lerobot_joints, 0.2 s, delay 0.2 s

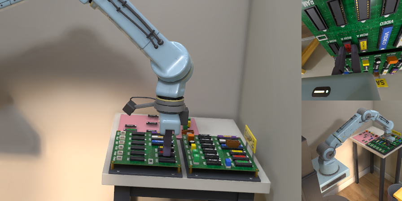R joints 5 59 -1 73 -15 57 -21, 692 -57 33, 0 -1 -100, 0 100 -1, 14. Torso joints 420. Camera 630 -1143 416, 2 97 -24, 100 0 6
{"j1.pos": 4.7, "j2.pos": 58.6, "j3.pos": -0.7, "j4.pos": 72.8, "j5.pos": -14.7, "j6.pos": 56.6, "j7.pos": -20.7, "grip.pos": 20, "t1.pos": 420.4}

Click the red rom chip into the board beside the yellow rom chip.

{"j1.pos": 4.9, "j2.pos": 58.7, "j3.pos": -0.5, "j4.pos": 72.4, "j5.pos": -14.8, "j6.pos": 57.5, "j7.pos": -21.2, "grip.pos": 34, "t1.pos": 419.9}
